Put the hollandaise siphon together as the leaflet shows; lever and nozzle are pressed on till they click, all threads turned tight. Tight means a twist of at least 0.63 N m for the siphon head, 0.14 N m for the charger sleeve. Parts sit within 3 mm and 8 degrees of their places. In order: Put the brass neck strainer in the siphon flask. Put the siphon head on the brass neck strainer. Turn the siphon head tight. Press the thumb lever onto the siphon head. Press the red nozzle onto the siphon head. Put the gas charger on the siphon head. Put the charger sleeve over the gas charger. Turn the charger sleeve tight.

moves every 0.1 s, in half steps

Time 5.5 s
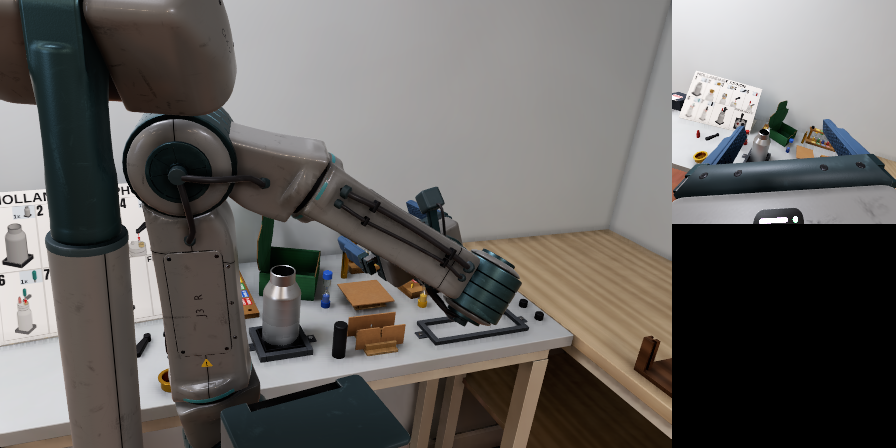C523 R519578441457507590583465543110e465537376

hold
B500500502
B501500507
B502500516
B503500525
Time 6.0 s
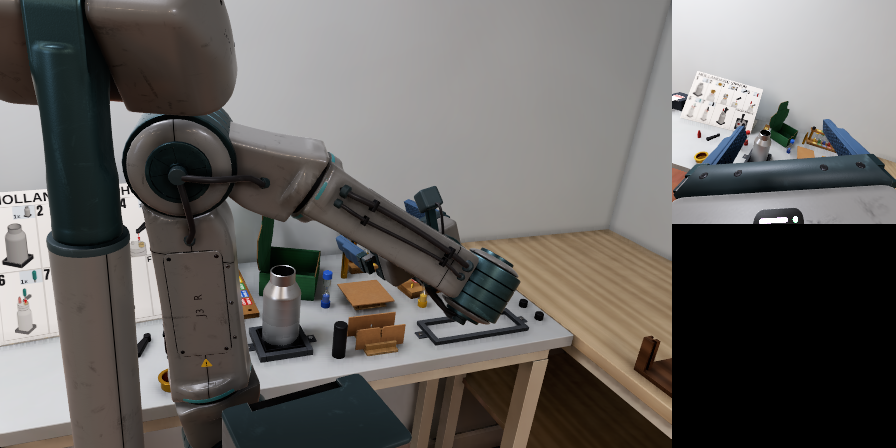C523 R518578442456507589583465544110e465537376

B504500534
B506500541
B507500548
R498500502 B507500554
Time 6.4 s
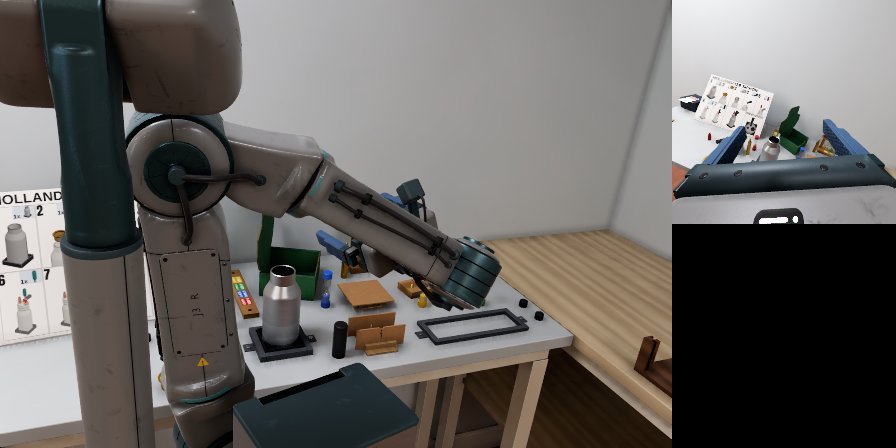C523 R509578448446507584577465553110e463537376

R498500500 B508500560
B509501566
B510501572
B510501577
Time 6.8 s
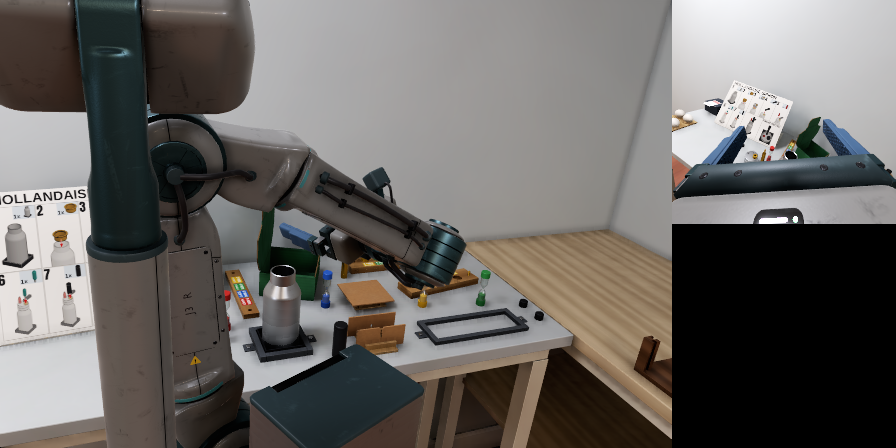C523 R495578453434507574568465564110e461537375

B510501581
B511501584
B511501587
B512501589
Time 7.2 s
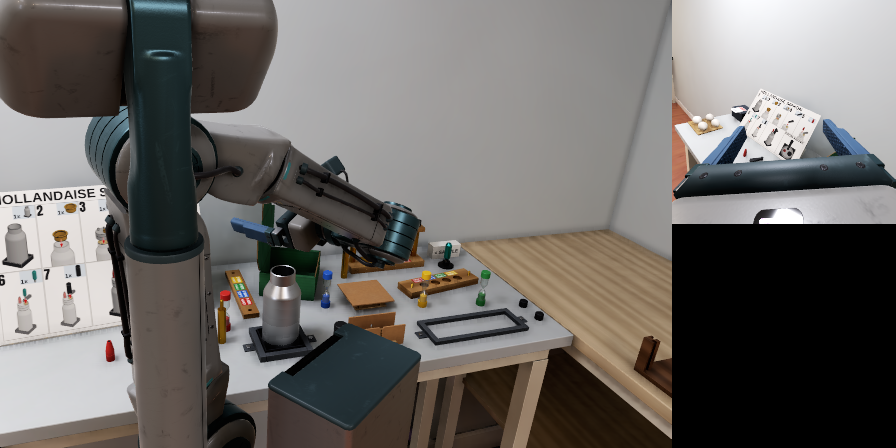C523 R471578458417507555550465579110e458537374

B512501591
B512501592
R498500500 B512501592
B512501590
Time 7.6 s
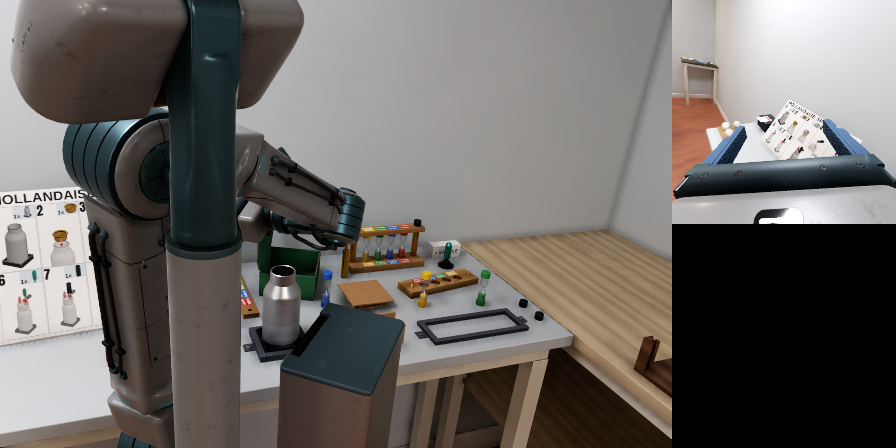C523 R446578456406507532528465589110e455537371

B512501588
B511501586
B511501583
B510501579
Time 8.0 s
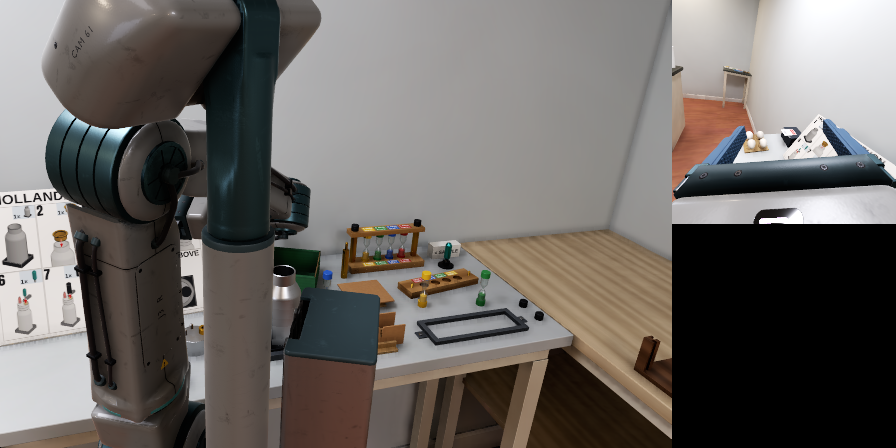C523 R424578448401507509506465593110e453537368

B510501574
B509501569
B509501563
B508501556
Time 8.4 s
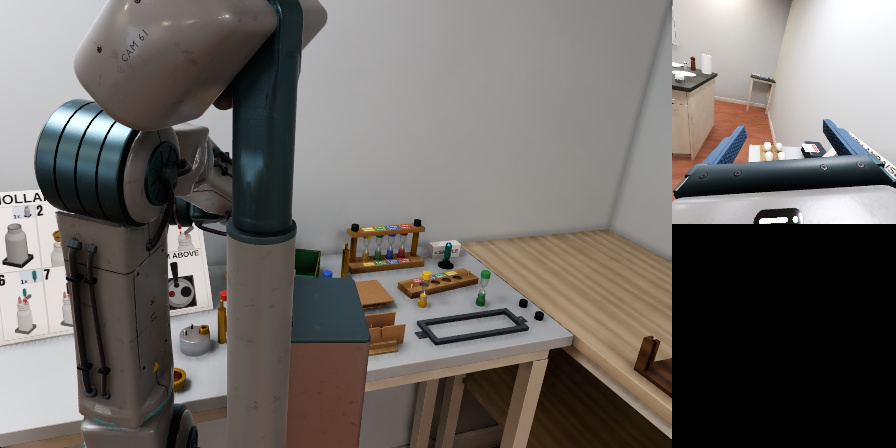C523 R408578438401507489487465593110e452537366

B507501549
B505501542
R502500502 B504501535
B503501528
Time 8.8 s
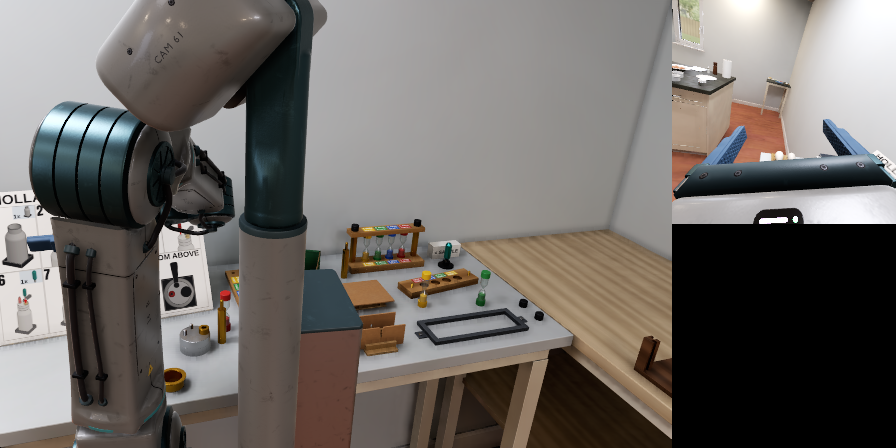C523 R399578430403507477476465590110e451537364

B503501520
B502501511
B499501503
B493501499
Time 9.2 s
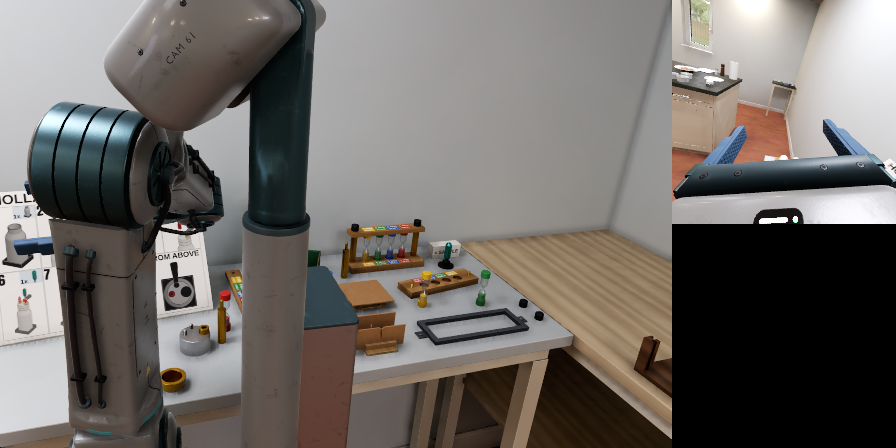C523 R396578428404507473472465589110e451537363

B484501497
B474501497
B465500498
B456500500
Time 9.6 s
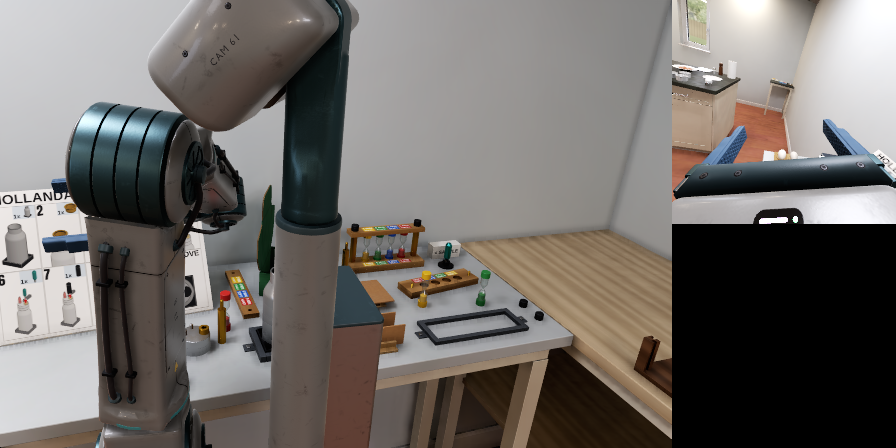C523 R406578432404507475474465590110e460537366

B449500498
B442500494
B436500493
B431500491
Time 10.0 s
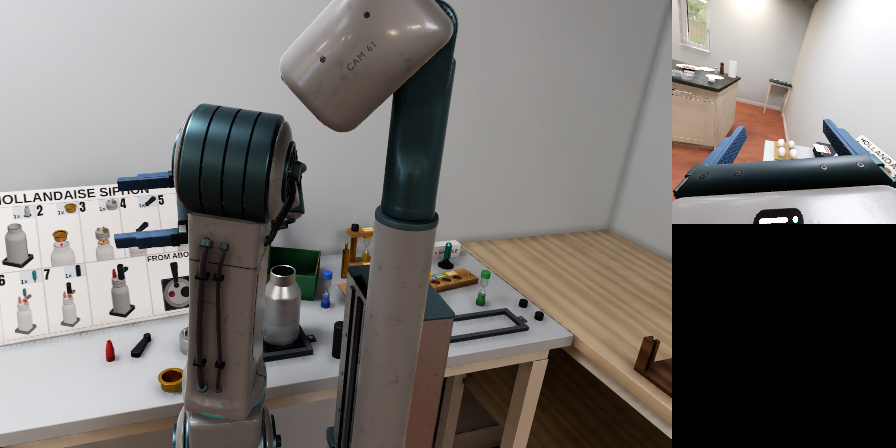C523 R425578438403507476475465590110e481537372

B428501490
B426501489
B425501490
B425500491
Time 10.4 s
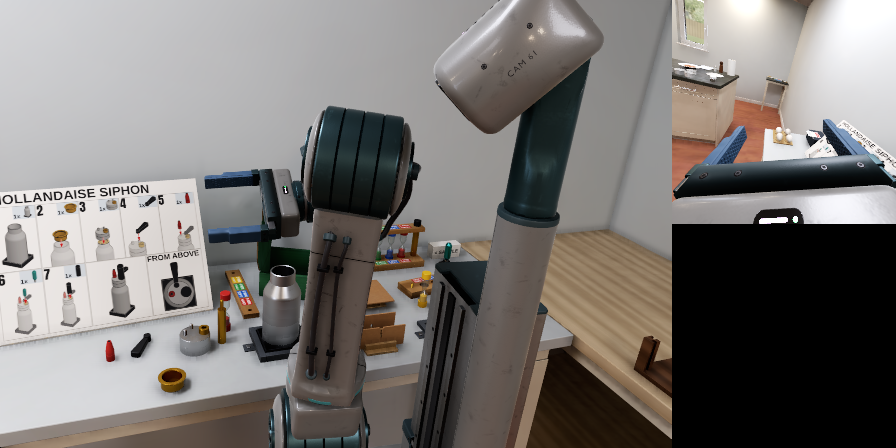C523 R455578447403507479478465591110e510537380

B426500491
B430500490
B434501489
R498500500 B440500490
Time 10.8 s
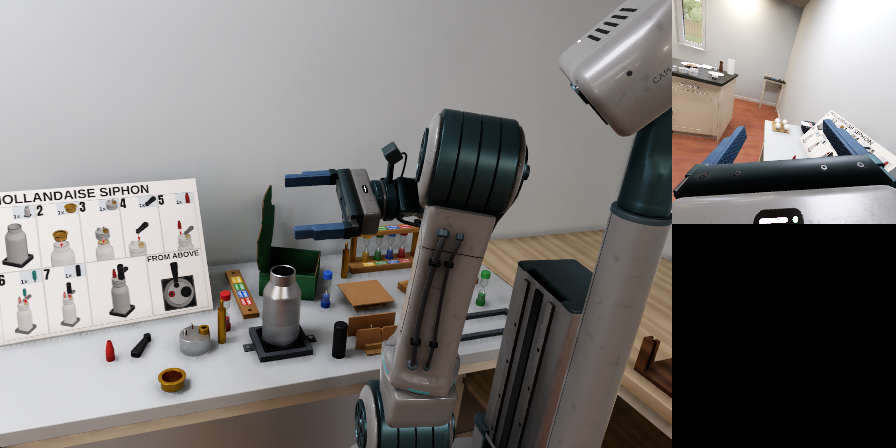C523 R485578455402507481480465591110e537537387

B446500493
B454500494
B462500493
B471500495
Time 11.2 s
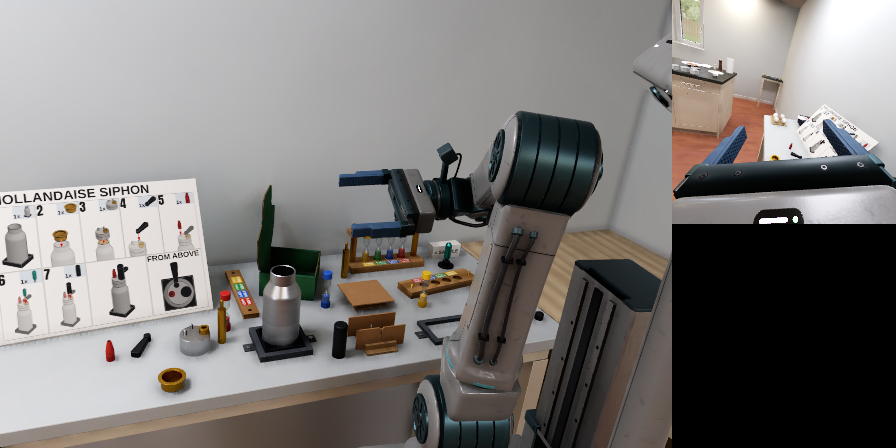C523 R507578460402507484482465592110e556537391

B480500497
B490500498
hold
hold
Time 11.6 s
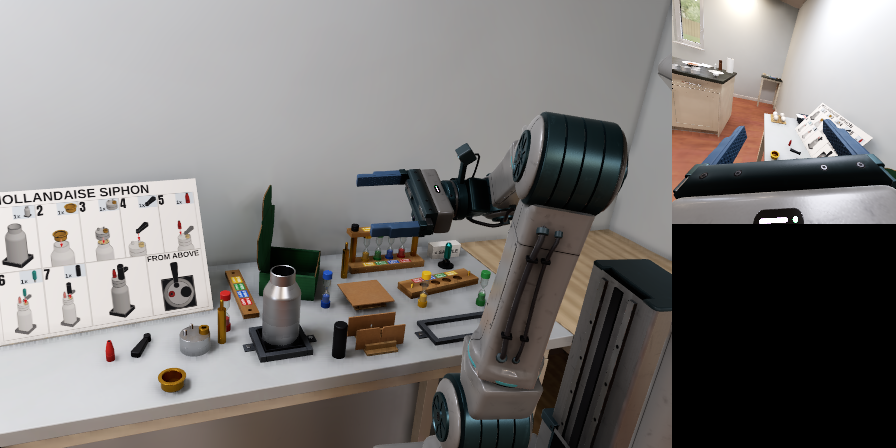C523 R515578462402507484483465592110e561537392

hold
hold
hold
hold
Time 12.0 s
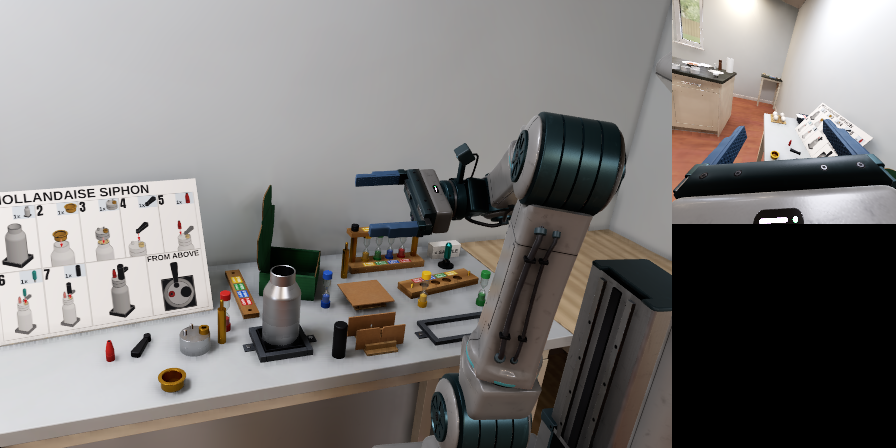C523 R514578462401507484483465592110e561537392

R488510500499500496460 B500500500
R474524500499500492460
R453542499498500484473
R441556499495500481500
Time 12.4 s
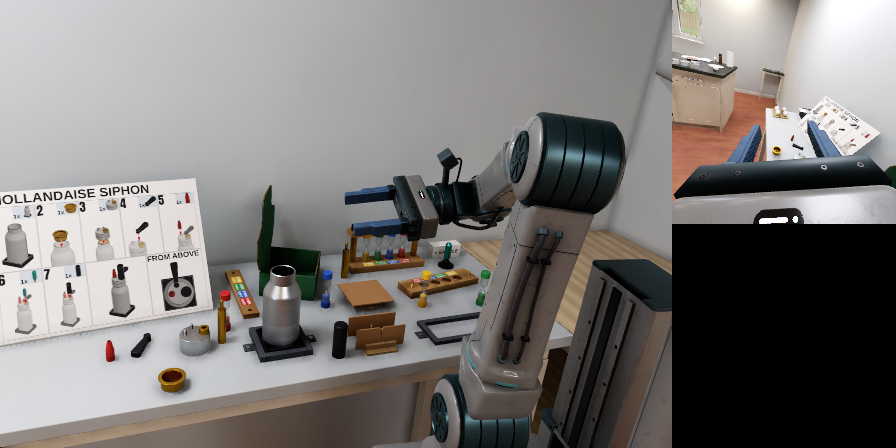C523 R508584462402514484480467592065e561537392

R427568497494502475500
R417576499494502473500
R413580497495502470500
R413582499495504470500
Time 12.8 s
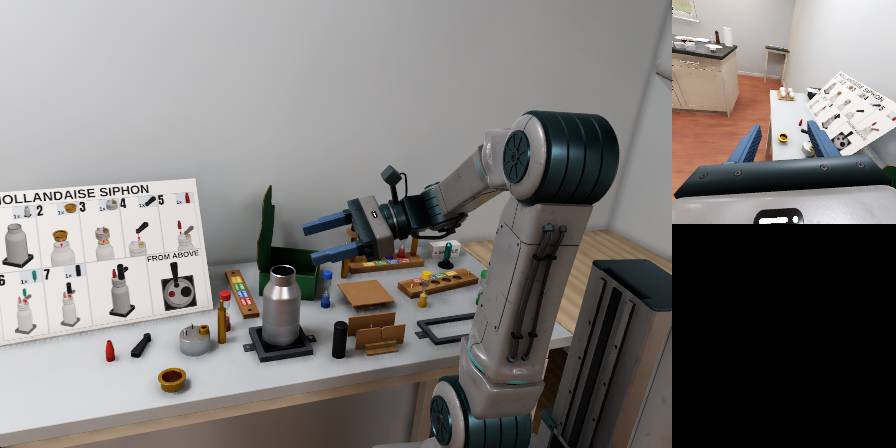C523 R491599461406531484475475594065e560537395

R415582499495504470500
R415580499495504470500
R415580499495504470500
R415580499495506470500
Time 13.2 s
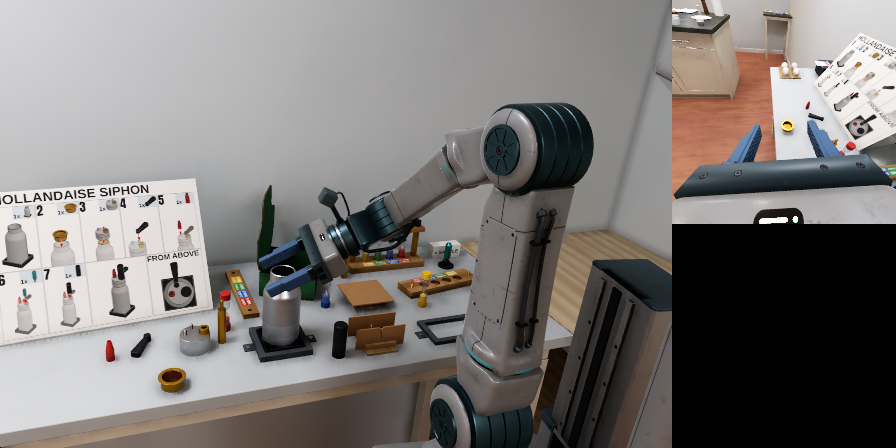C523 R474616461414549484473484595065e557536403

R415580499495506470500
R415582501495506470500
R417584501495506470500
R419584500498508472500
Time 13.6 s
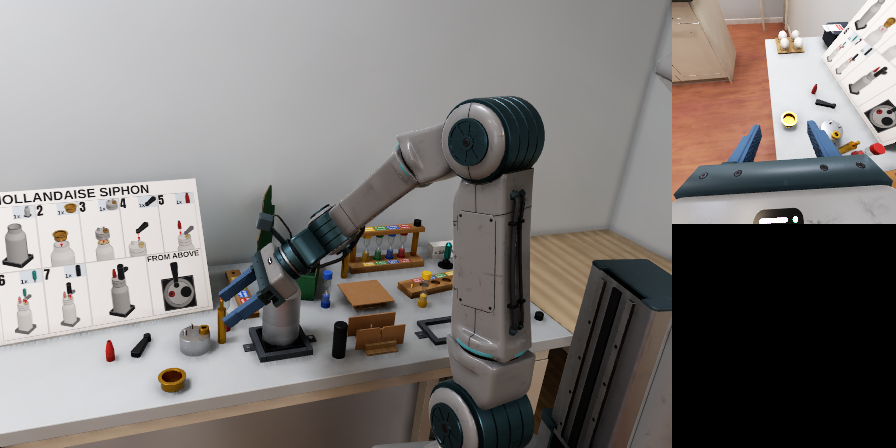C523 R457632461426565485474492596065e548538417

R421584500498508472500
R425584500497508470500e434528571
R437578500498508472500
R452568501499506478500
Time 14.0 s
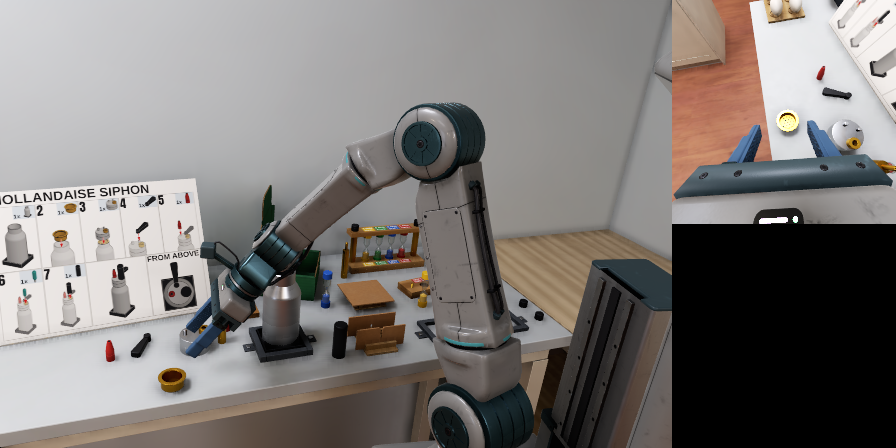C523 R444647460438577487478498598065e535543431

R472552500500504484500
R486536500500504490500
R496518501
hold
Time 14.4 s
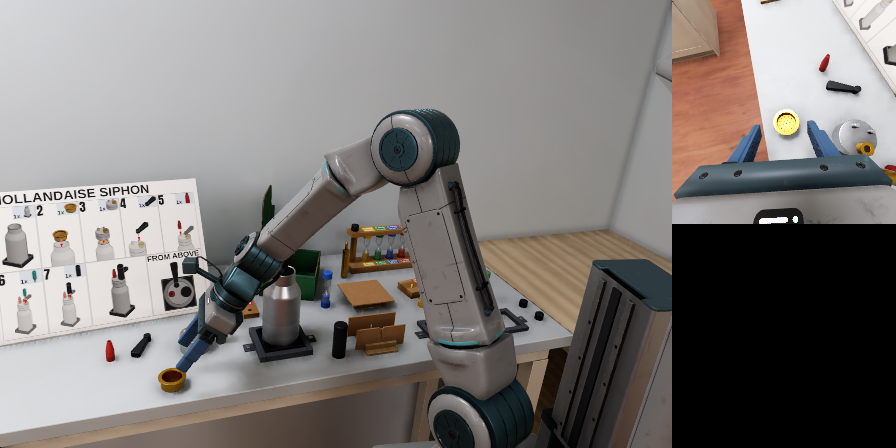C523 R440655460444582489480500598065e528546434

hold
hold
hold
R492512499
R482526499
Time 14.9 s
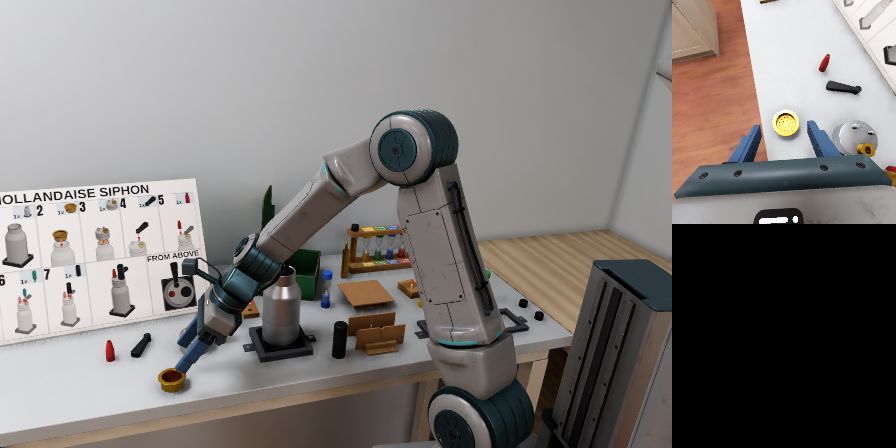C523 R439657460444582489480500598065e527547435

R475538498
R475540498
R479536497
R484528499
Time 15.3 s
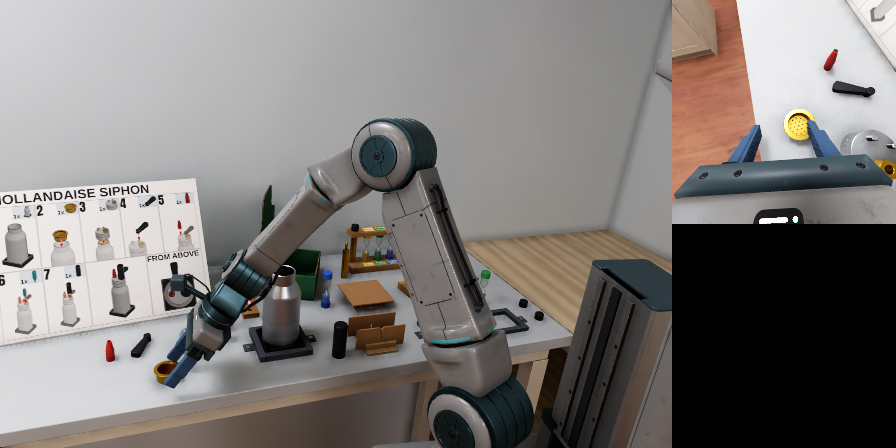C523 R434664460444582489480500598065e522551440

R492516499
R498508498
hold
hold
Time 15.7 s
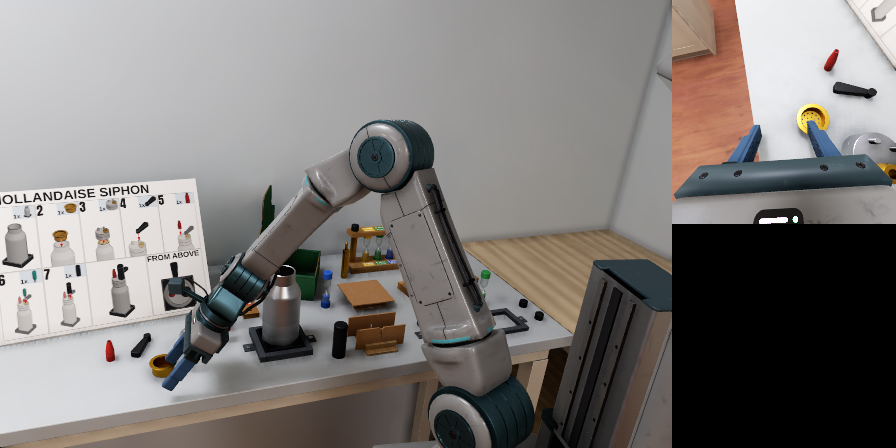C523 R434665460443582490481499598065e521552441

R500492498498498498500
R498476500
R498462510498496498500
R498460525500494500500
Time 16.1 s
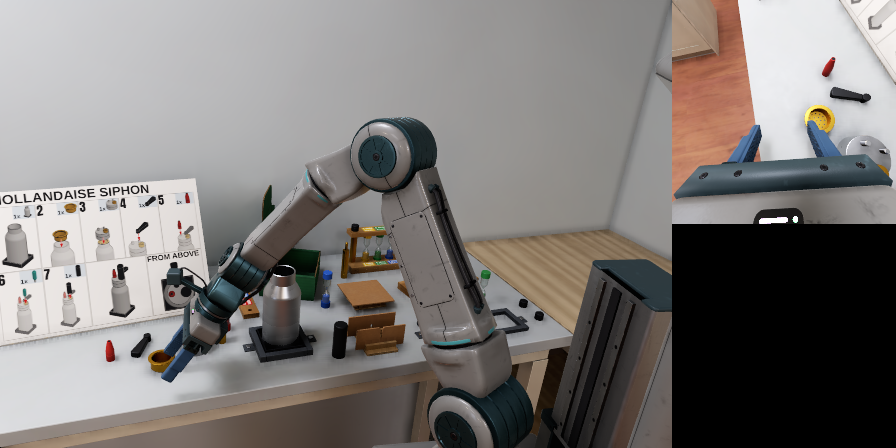C523 R433660461444582488479500598065e521550438

R497464543500490500500
R494468554500488500500
R495482545500490500500
R496500529500492500500
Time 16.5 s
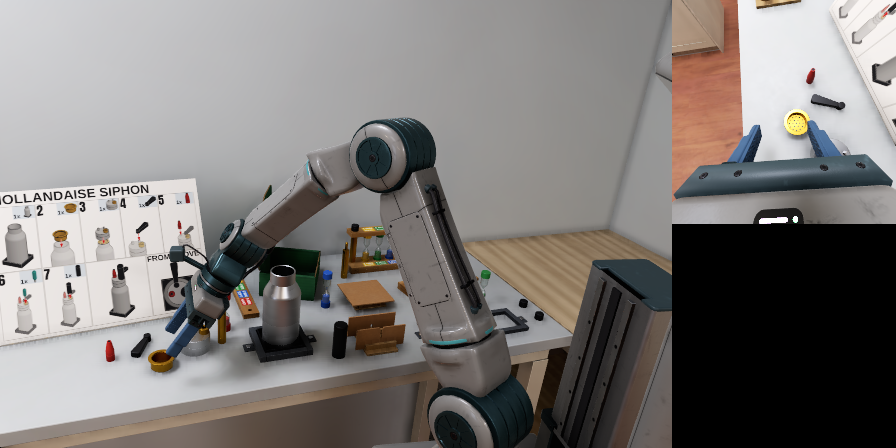C523 R432655469445582484472500596065e521551440

R498506512
hold
hold
hold
hold
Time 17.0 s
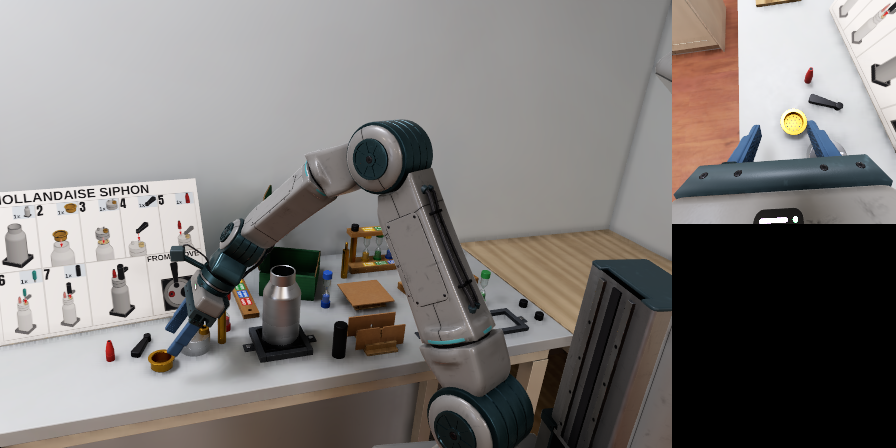C523 R432656471445582483470500596065e521552441

R495500509500502500500
R492498515
R491500520500502500500
R492502515500502500500
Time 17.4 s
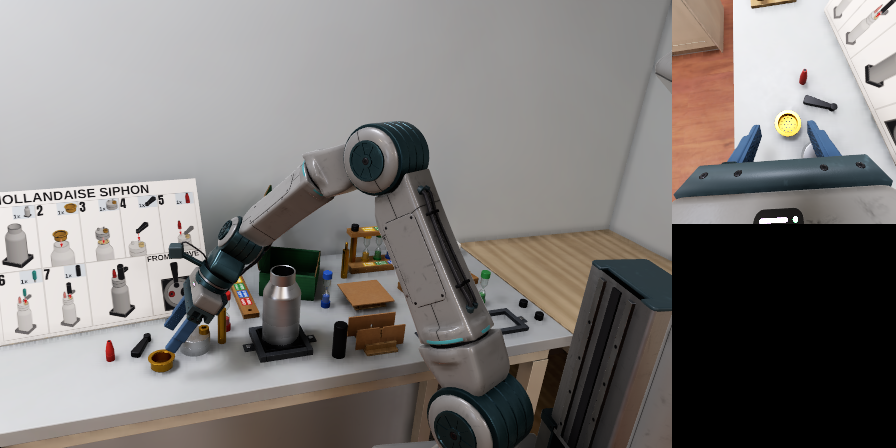C523 R431656474445582484472500596065e520553442

R495504509
hold
hold
hold
R494512499
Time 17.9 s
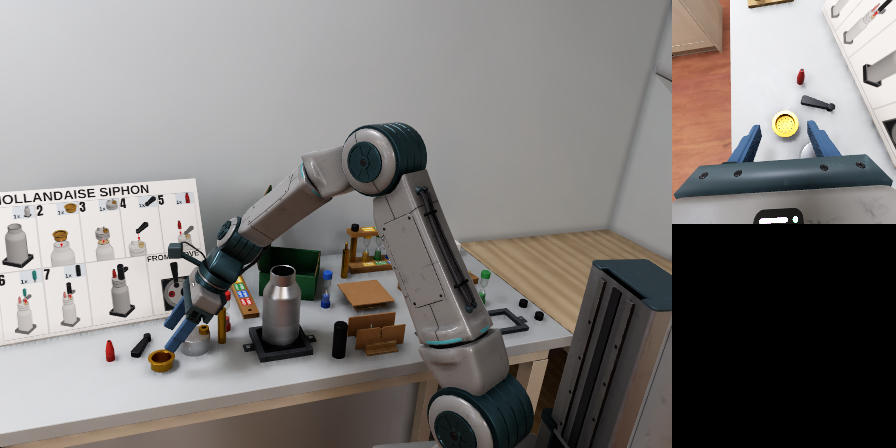C523 R430656475445582484472500596065e519553443

R485526496
R481536495
R479538493
R483534495
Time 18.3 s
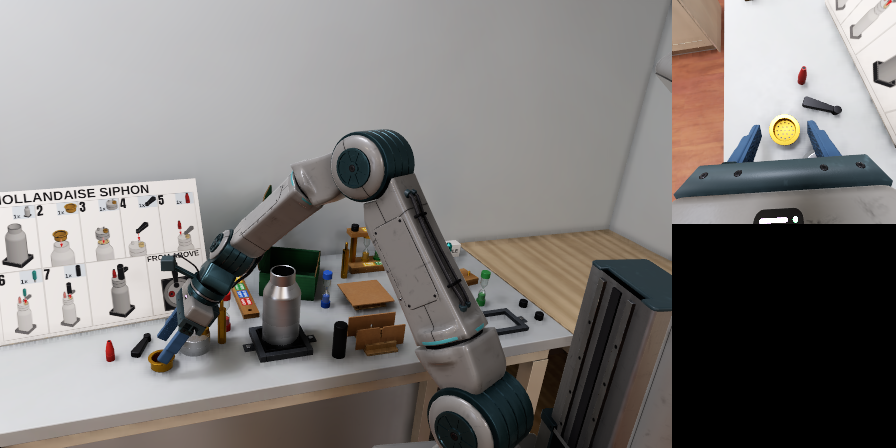C523 R426663474445582484472500596065e515557445

R485528494
R491516497
hold
hold
hold
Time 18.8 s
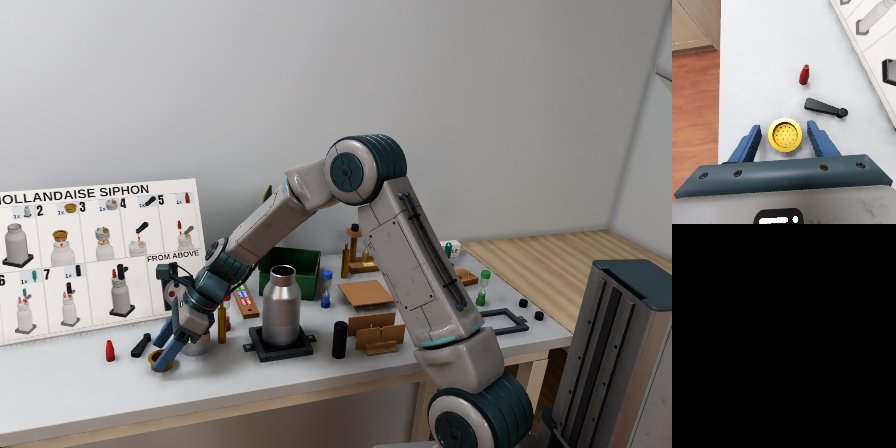C523 R425666473445582484472500596065e513559447

R500500500500502500480
hold
hold
hold
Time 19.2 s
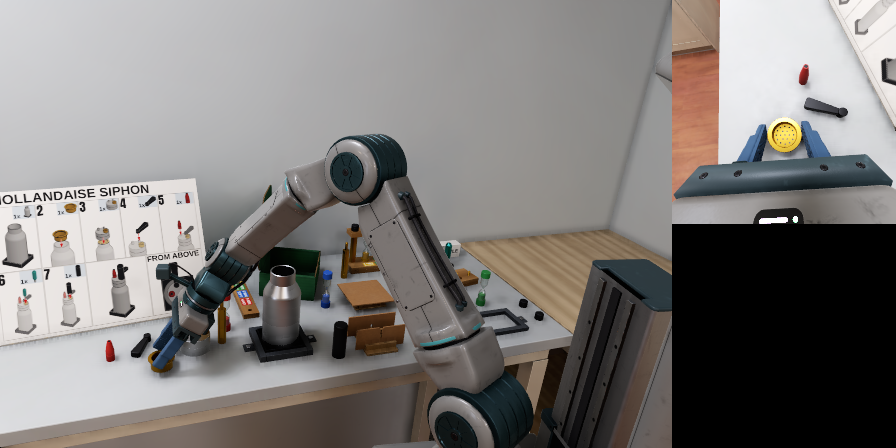C523 R425666473445582485473500596049e513559447

R500490502
R500474502
R500450500500504500500
R500428500500510498500
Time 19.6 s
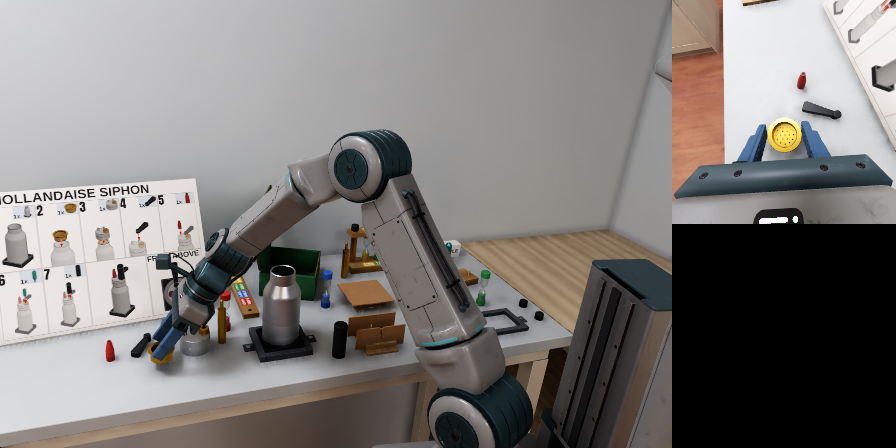C523 R425659473445582486475500597049e514557444

R505408503500516498500
R513394506500520498500e540456443
R534394513500524498500e552454443
R558404519500526498500e562456446
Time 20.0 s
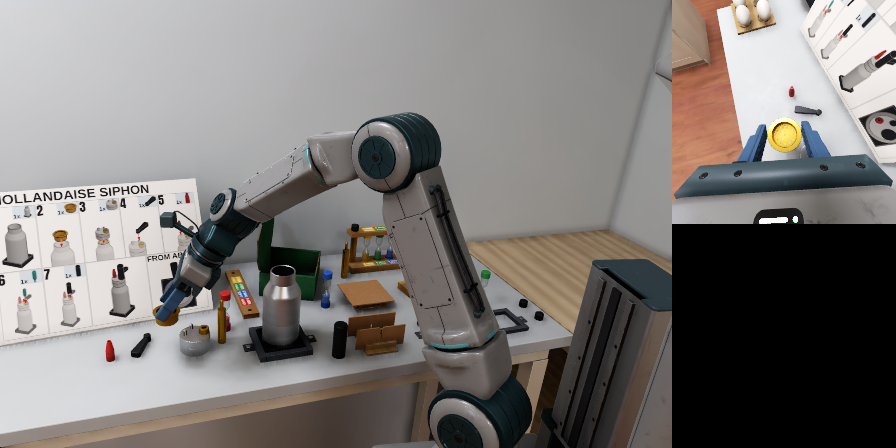C523 R429639475444583494489500599049e522548433

R581420526500526498500
R594434532502526498500
R603444535502524498500
R605452534500522498500
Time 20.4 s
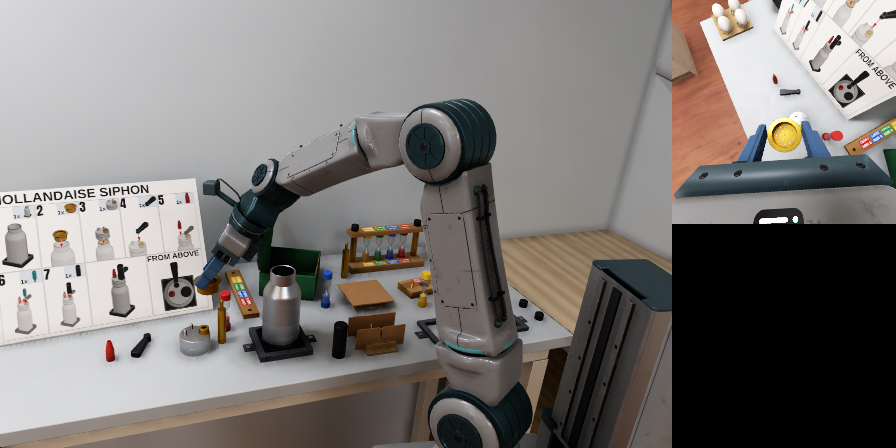C523 R448625482445583504507500600049e536541423

R607456536500522498500
R607462536500522500500
R609466536500524500500
R611470535500524502500
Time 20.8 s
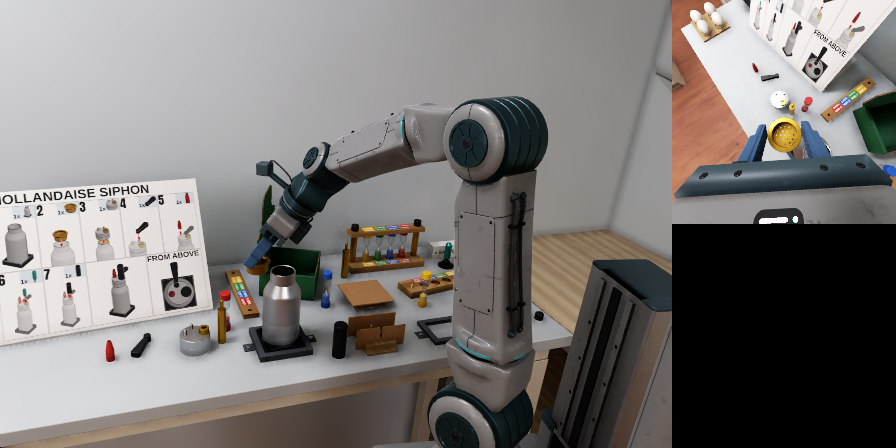C523 R467619488446583512521500598049e548537415

R605476534500524502500
R592488530500522502500
R568502524500520500500
R543516516500514500500
